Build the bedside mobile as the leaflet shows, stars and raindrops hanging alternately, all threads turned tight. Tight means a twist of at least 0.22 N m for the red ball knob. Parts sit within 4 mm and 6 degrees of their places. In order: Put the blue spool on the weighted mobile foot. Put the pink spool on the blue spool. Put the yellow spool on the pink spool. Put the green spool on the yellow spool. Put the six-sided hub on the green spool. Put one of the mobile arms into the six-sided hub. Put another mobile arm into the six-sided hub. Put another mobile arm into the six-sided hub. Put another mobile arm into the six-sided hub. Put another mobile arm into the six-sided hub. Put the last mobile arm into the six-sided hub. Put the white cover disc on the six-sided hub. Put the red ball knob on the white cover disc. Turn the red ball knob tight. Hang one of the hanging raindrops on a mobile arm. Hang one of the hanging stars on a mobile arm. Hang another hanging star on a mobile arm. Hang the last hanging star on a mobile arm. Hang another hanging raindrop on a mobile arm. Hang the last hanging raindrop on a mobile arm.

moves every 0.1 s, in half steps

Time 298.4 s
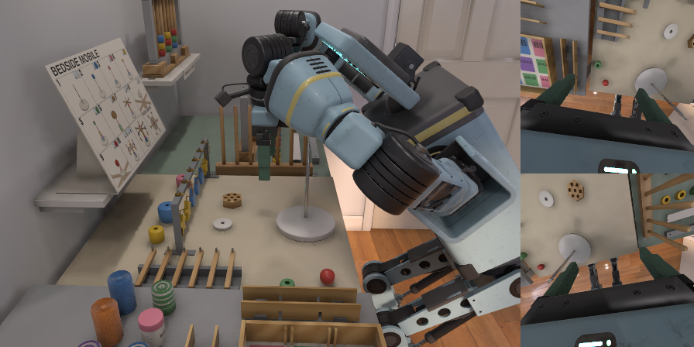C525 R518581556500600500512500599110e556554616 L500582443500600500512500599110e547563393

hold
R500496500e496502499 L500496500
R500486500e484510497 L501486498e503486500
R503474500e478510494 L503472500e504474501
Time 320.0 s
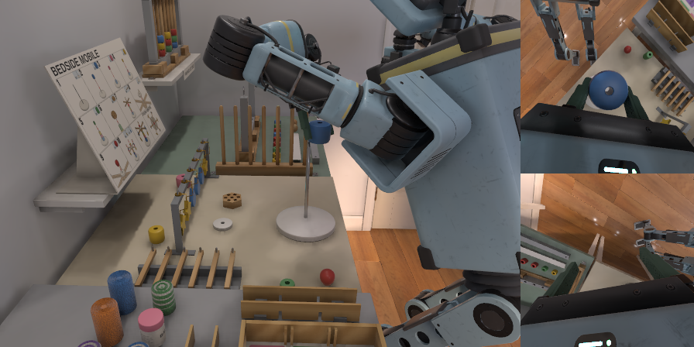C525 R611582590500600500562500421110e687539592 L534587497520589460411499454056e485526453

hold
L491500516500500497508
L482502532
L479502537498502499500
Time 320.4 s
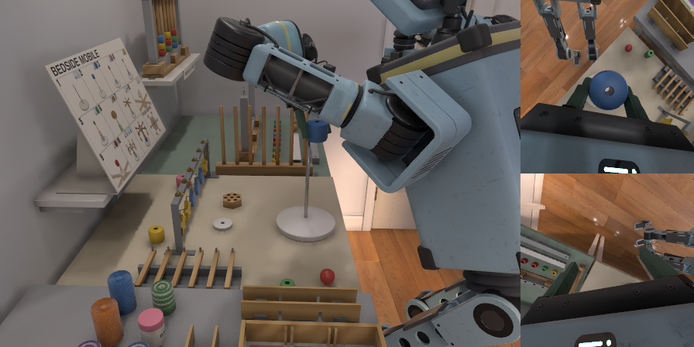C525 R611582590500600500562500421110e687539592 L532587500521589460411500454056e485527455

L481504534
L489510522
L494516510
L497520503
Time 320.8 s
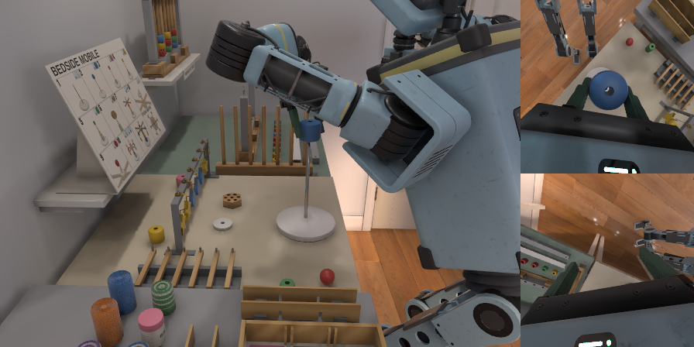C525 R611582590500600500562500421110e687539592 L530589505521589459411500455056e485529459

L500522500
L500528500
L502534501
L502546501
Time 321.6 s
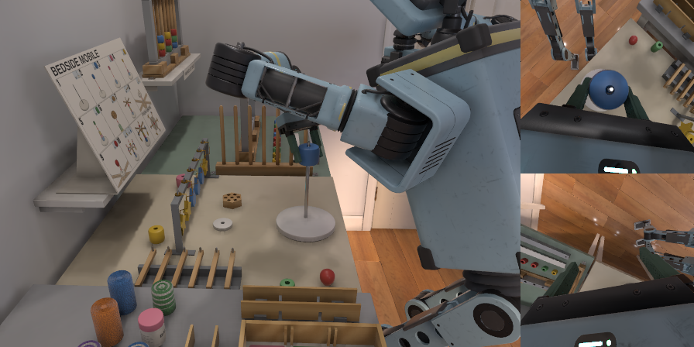C525 R611582590500600500562500421110e687539592 L530608505526583450411501455056e483540466

L503554497465500483500
L501554498472500486500
L501554498482500490500e511538533
L501558498493500496500e507534522
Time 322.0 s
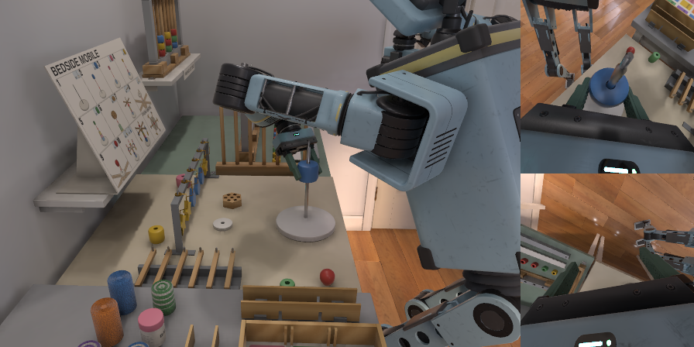C525 R611582590500600500562500421110e687539592 L530620505534567434411501455056e485551475

L503564500e505536515
L502566501500500500500
L502568501
L501570498
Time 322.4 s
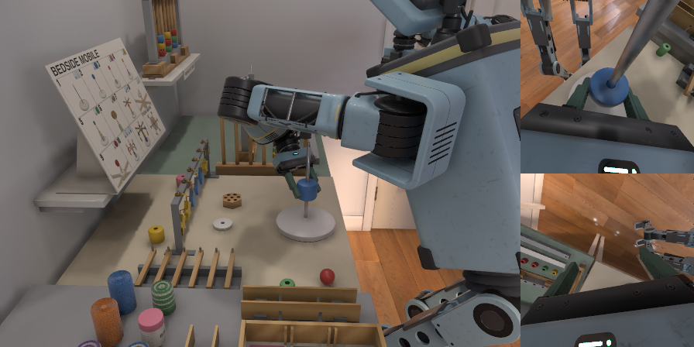C525 R611582590500600500562500421110e687539592 L530634505534566433411500455056e487560478

L501566498
L501552498
L502538501
L502526501
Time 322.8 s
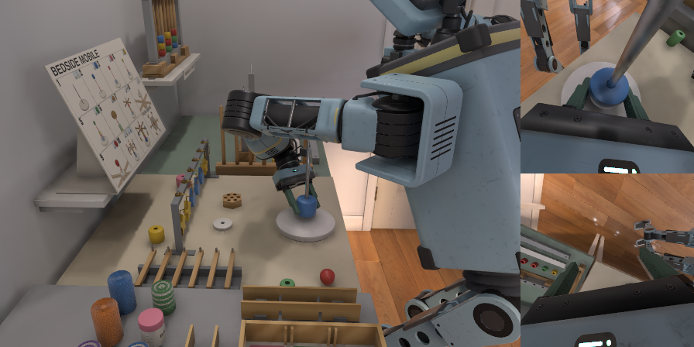C525 R611582590500600500562500421110e687539592 L530646505534566433411500455056e488568480

L501516498
L501508498
hold
hold
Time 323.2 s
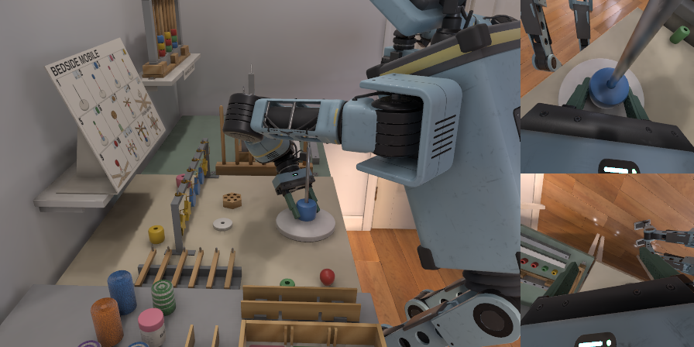C525 R611582590500600500562500421110e687539592 L530648504534566433411500455056e489569481

L502500501500500500518
hold
hold
hold
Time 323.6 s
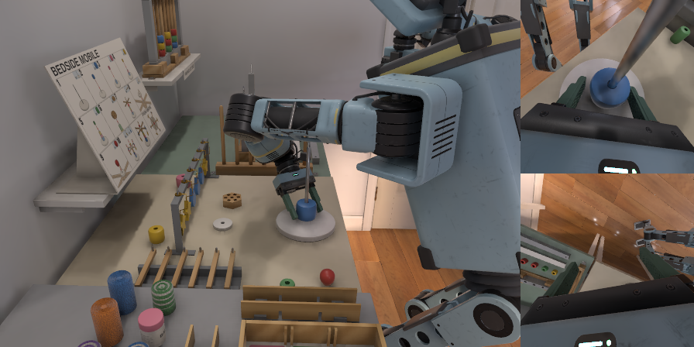C525 R611582590500600500562500421110e687539592 L530649505534566433411500455074e489569481

L499496502
L491484513
L484470528500500500497
L479464537503500500500
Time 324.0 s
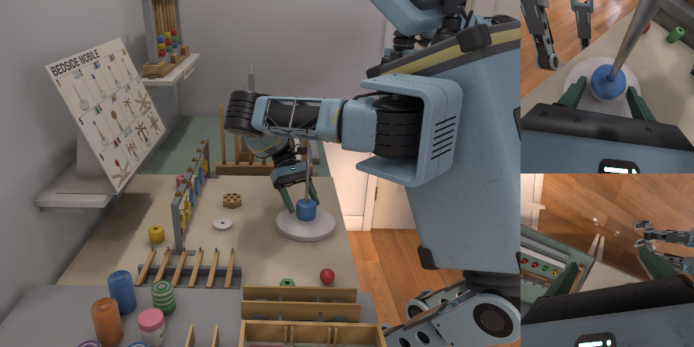C525 R611582590500600500562500421110e687539592 L528644509534567434411501455071e489568482

L473460537506500502500
L454452537512504505500
L439446537516510506500
L426442534521514510500e492446488
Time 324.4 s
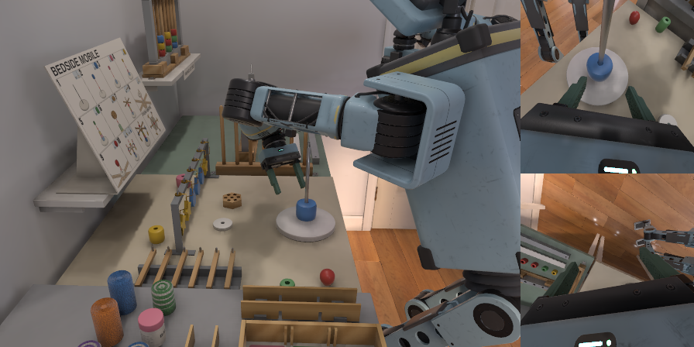C525 R611582590500600500562500421110e687539592 L517633517528574439409502459071e489561482

L418442527523516510500e490440481
L414442523526518509500e486446470
L411442523526520509500
L412444522526522509500
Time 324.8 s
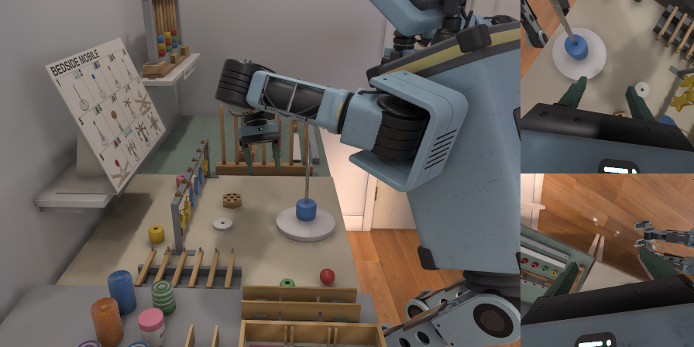C525 R611582590500600500562500421110e687539592 L498620522515587452404501473071e486549476

L419446520525520508500
L436458516520516507500
L455472512515510505500
L476486506507506501500
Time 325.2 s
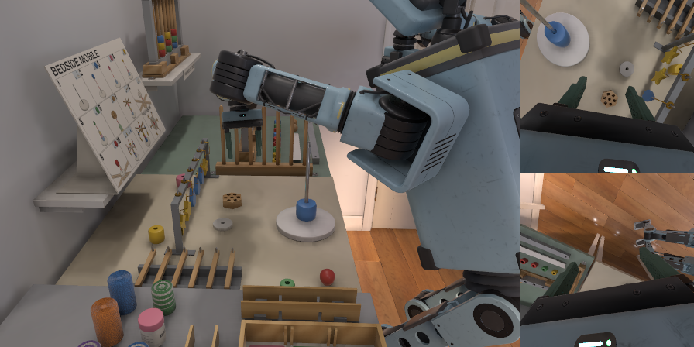C525 R611582590500600500562500421110e687539592 L485612525507593464401500483071e484544470

hold
hold
hold
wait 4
B504499500
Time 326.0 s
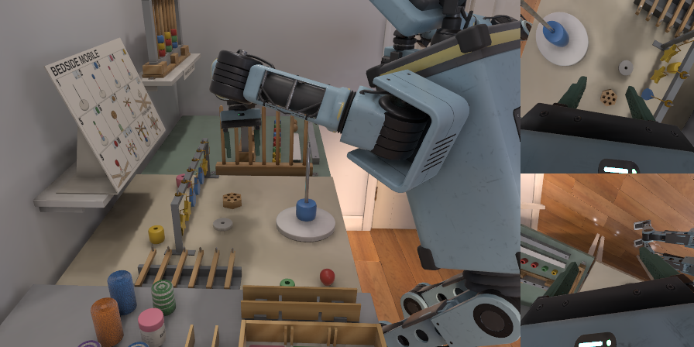C525 R611582590500600500562500421110e687539592 L485612525506593464401501484071e484543470

B514498500
L500502503 B528496499
B542494499
B552493499
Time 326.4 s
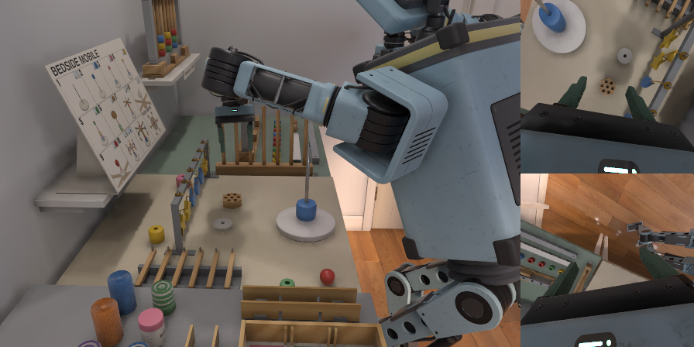C525 R604582601500600500562500421110e681539601 L478612537506593464401500484071e478543480

B556492499
B556492498
B553492499
B545494499
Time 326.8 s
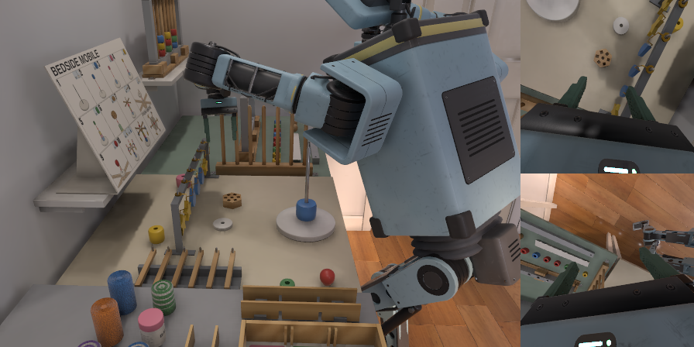C525 R591582623500600500561500421110e669539622 L465612559506593463401501484071e466543501

B533495499
B519497499
hold
hold
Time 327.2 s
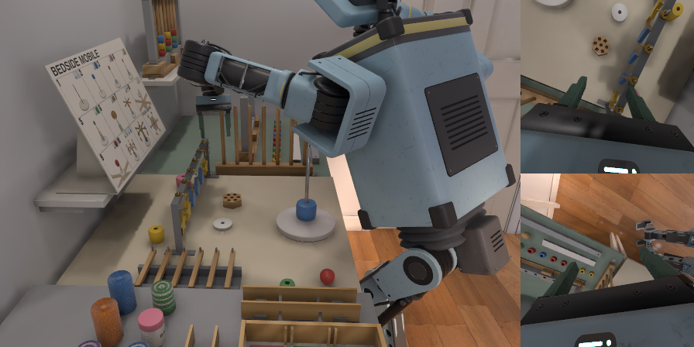C525 R588582629500600500561500421110e664539631 L461612566506593463401501485071e460544510

hold
hold
hold
hold
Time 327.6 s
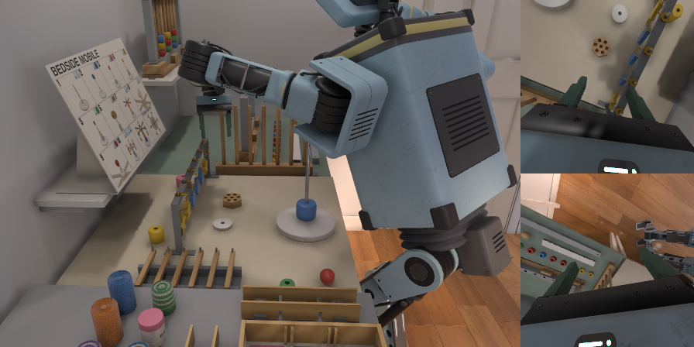C525 R588582629500600500561500421110e664539630 L462612565506593463401501485071e461544510

hold
L479494509507504501500
L453490520516510503500
L428486531524516503500
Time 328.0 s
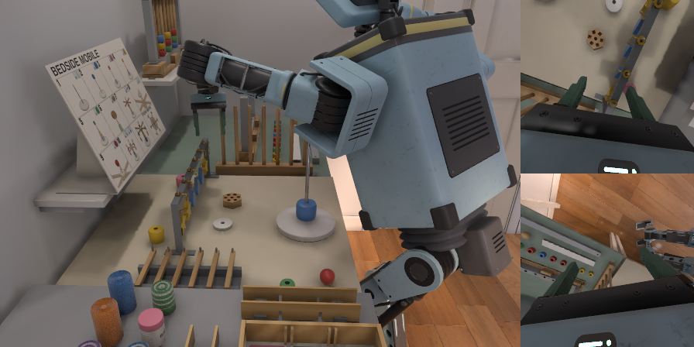C525 R588582629500600500561500421110e664539630 L455610568503596471401500490071e460543509

L413484536527520502500
L410492536528520501500
L417504534527516502500
L439518524519510503500
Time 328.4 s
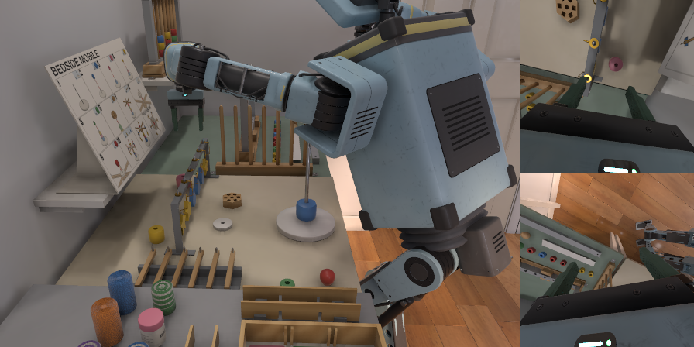C525 R588582629500600500561500421110e664539630 L436610576500600490400500503071e459546507

L465522512510506501500
L485516505
hold
hold
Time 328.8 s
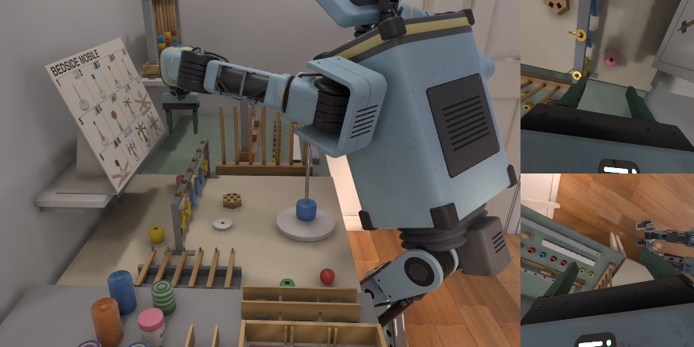C525 R588582629500600500561500421110e664539630 L433612577500600493400500505071e459549508

hold
L496524499496502499500
L490548499490504499500
L489564501487504499500
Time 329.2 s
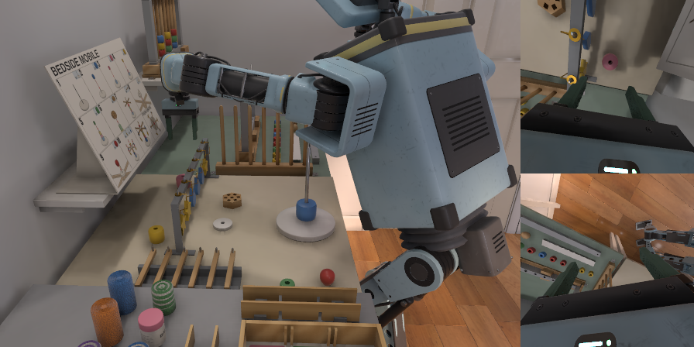C525 R588582629500600500561500421110e664539630 L432619577500599488400501506071e460552511

L487568499487504499500
L490570496490502499500
L492568493493500499500
L495568490496500499500
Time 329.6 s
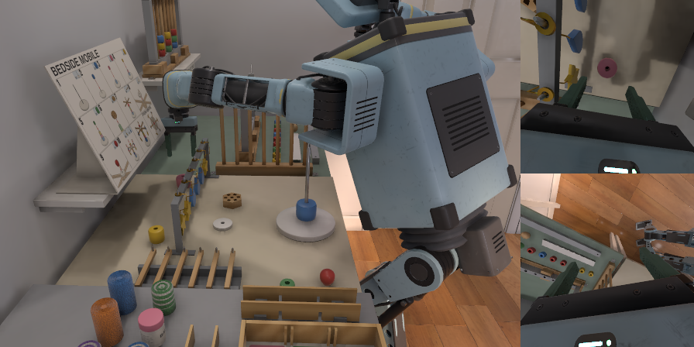C525 R588582629500600500561500421110e664539630 L430634576501598481400503507071e463561519

L498568490498498499500
L499558489
L501546490504498501500
L502526494
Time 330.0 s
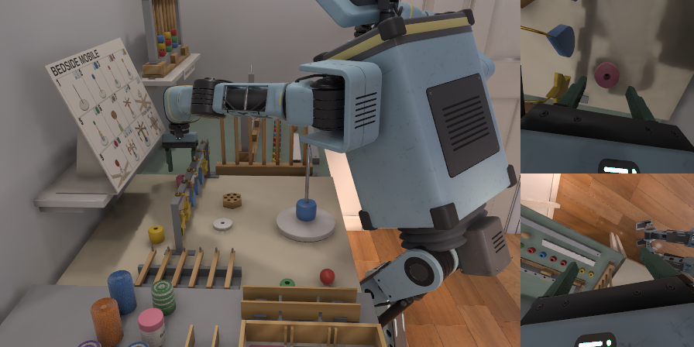C525 R588582629500600500561500421110e664539630 L430646573502598482400503506071e464568518

hold
hold
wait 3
L498498499
hold
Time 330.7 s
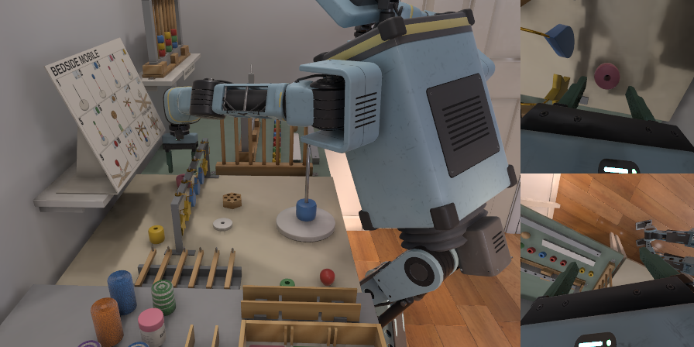C525 R588582629500600500561500421110e664539630 L430646573501598482400503506071e463569518

hold
hold
L500510497503500500500
L502520494506498502500e490496484
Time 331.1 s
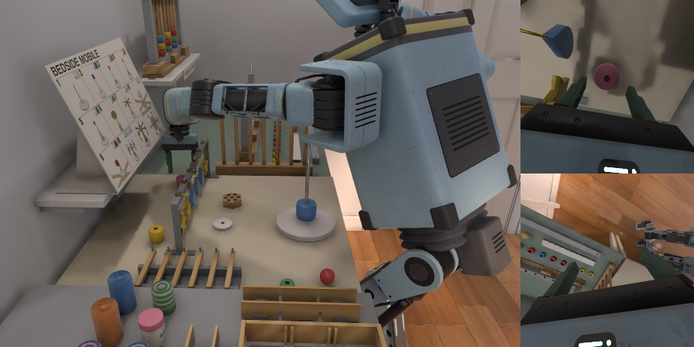C525 R588582629500600500561500421110e664539630 L430648573501599484400502506071e463569517

L502526491506498502500
L499524492507498501500
L498524493507500501500
L500524494507500501500
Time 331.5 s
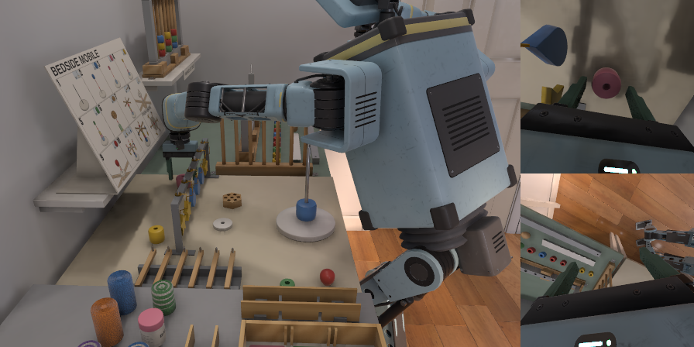C525 R588582629500600500561500421110e664539630 L430652572500599488400501505071e461569513

L500522494507500501500
L500520494507500501460
L498512496504500501460
L498506499502500501460
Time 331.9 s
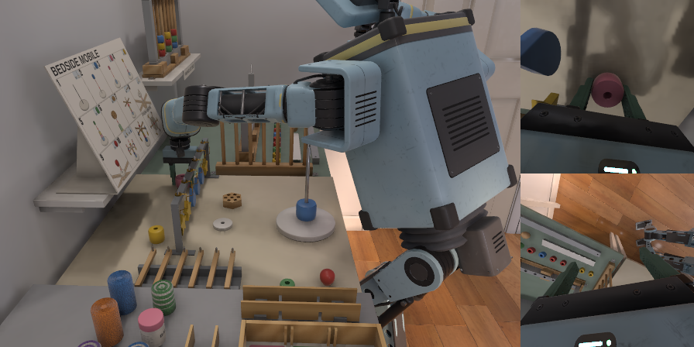C525 R588582629500600500561500421110e664539630 L430656570499600493400500505049e460571510

L497502500500500500460
L500502500500500500490
L500502500500500500490
L500502500500500500490
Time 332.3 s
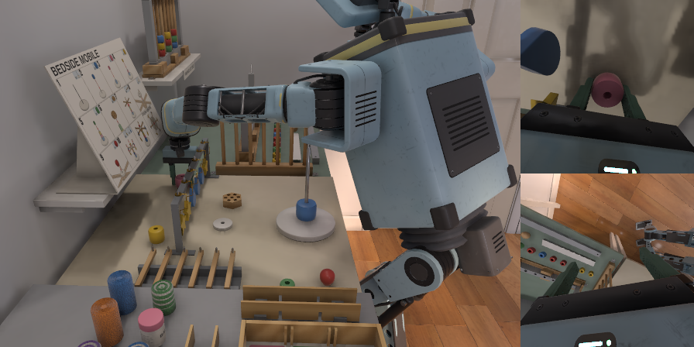C525 R588582629500600500561500421110e664539630 L430657570500600493400500505049e460571510

hold
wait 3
L496484507493500502500
L492464512488502505500
L494446519486504504500
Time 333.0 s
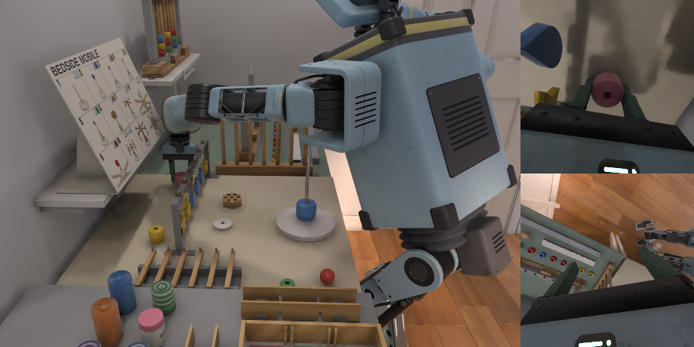C525 R588582629500600500561500421110e664539630 L429654571499599490400499505049e461570513

L497440519486504501500
L501436517490502499500
L505436512494502498500
L508434509500502497500
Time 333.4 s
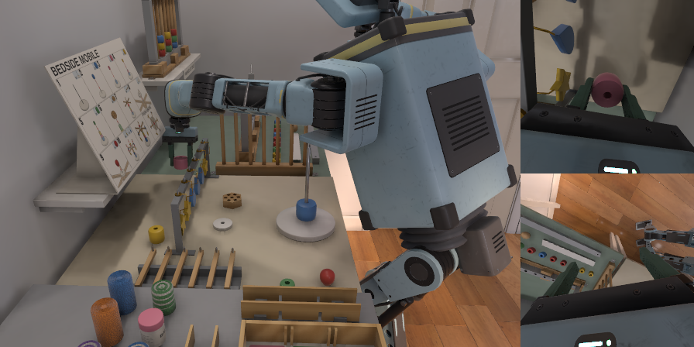C525 R588582629500600500561500421110e664539630 L429639575498598481400499508049e464564519

L511434509504500498500
L512432508506498500500
L513428506508498499500
L515418505513496498500
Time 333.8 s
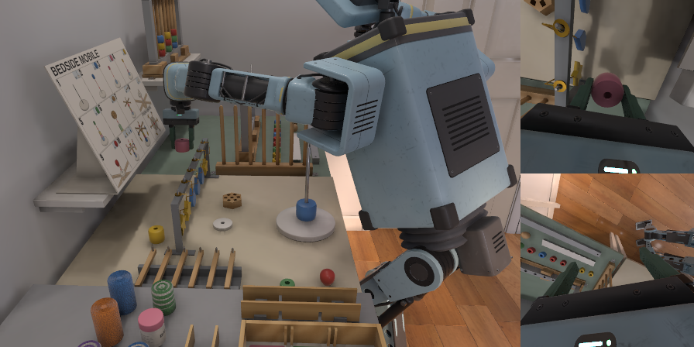C525 R588582629500600500561500421110e664539630 L432624577498599485400499507049e461555514

L517410504513496498500e489446464
L521418500510498498500e493446468
L526434494506500500500e493460468
L544444483503506500500e490468462
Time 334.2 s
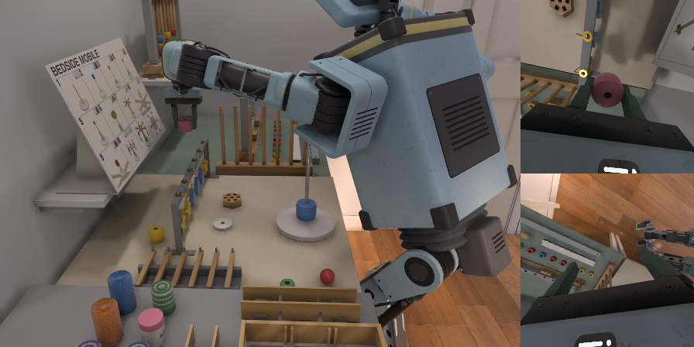C525 R588582629500600500561500421110e664539630 L436606577499600493400499506049e459545507

L566450473500512500500e491464455
L580456463498514499500e494462449
L586462458498516499500e494470449
L589466458498516499500
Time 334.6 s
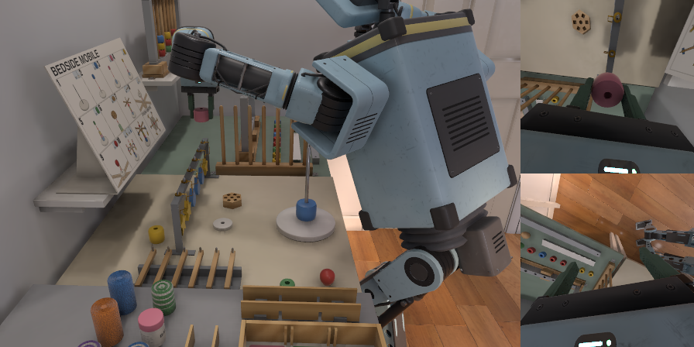C525 R588582629500600500561500421110e664539630 L453596569498600494401499516049e457537496

L589470458498516499500
L589472458500518497500
L585474460500516497500
L567478468498512499500e504480483
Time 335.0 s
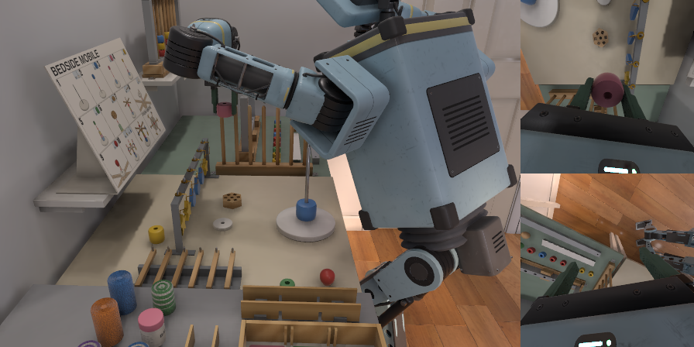C525 R588582629500600500561500421110e664539630 L472590560497600494404499528049e457533488

L547486480498510499500
L523494491
hold
hold
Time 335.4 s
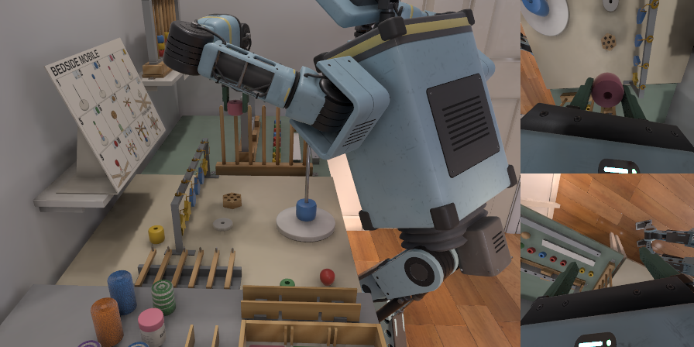C525 R588582629500600500561500421110e664539630 L478588557498600494405500533049e458531487

hold
B499500501
B491500507
B477500518
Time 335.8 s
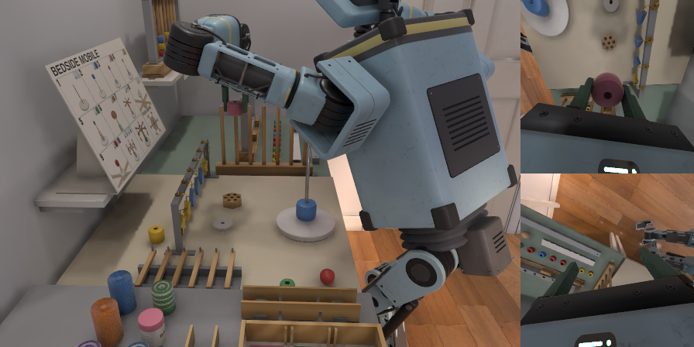C525 R587582628500600500562500421110e664539630 L478589556498600493405500532049e459531485

B462501530
B451501540
B446500544
B447499543
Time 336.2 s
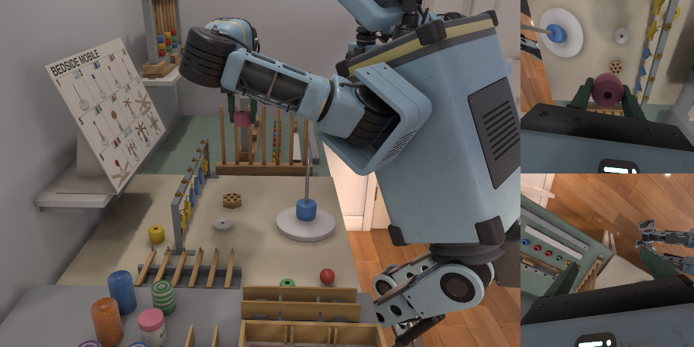C525 R586582610500600500570500429110e662539622 L486588527499600493402500521049e474531455

B453499538
B464500530
B479501518
hold
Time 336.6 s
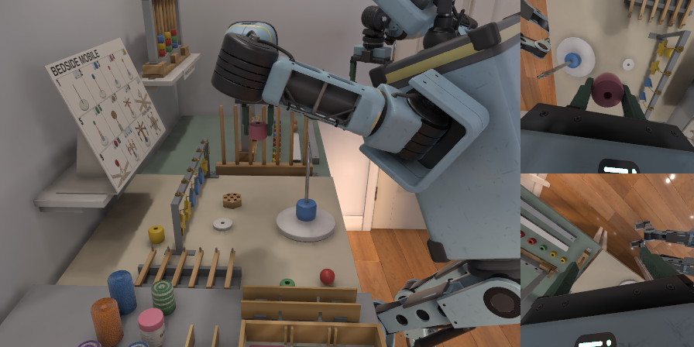C525 R588582596500600500577500436110e661539615 L496588504499600494401499512049e490531431

hold
hold
hold
hold
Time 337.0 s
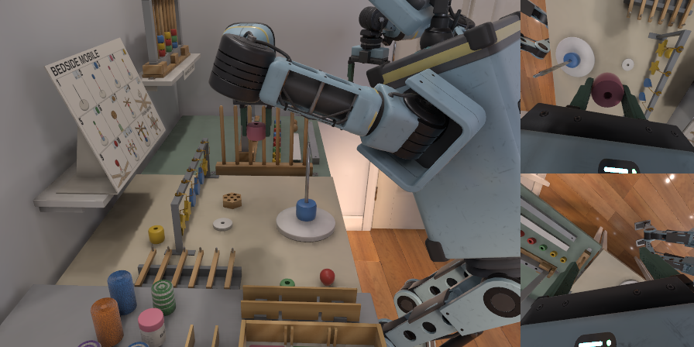C525 R587582598500600500576500436110e661539615 L495588505499600493401500512049e489531432

hold
hold
hold
hold
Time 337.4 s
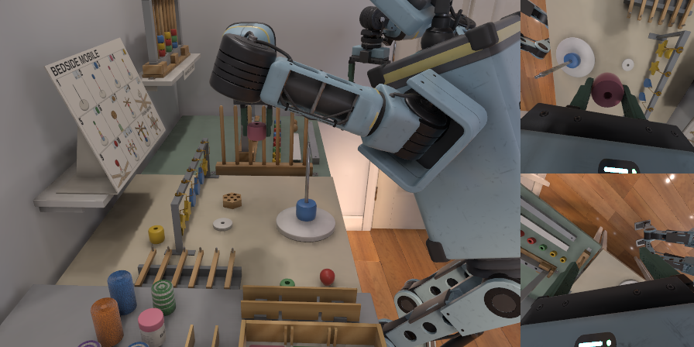C525 R587582598500600500577500436110e661539615 L495588505499600493401500512049e490531432

hold
L521500494500504500500
L546498490500508500500
L573496483500512500500
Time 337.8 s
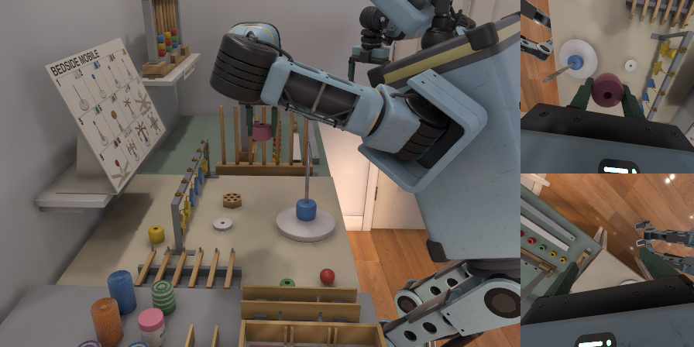C525 R587582597500600500577500436110e661539615 L500588504499600493401500515049e490531431

L589498479500516500500
L595498479500516500500e507480504
L592498479500516497500e509478511
L573498483500512497500
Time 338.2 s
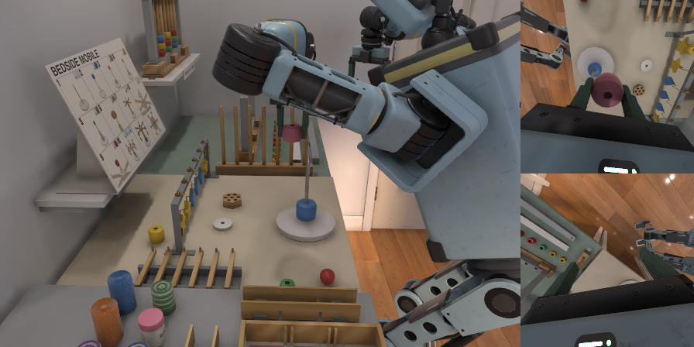C525 R587582597500600500577500436110e661539615 L519588499498600493404499527049e491527431

L550500491500508500500
L525500495500504500500
hold
hold
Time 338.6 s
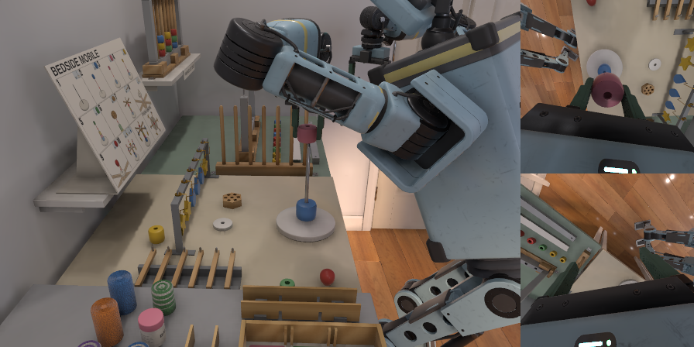C525 R587582597500600500577500436110e661539615 L526588498497600494405500530049e492526433

L500500500
L502500504500500500508
L506500518
L510500535
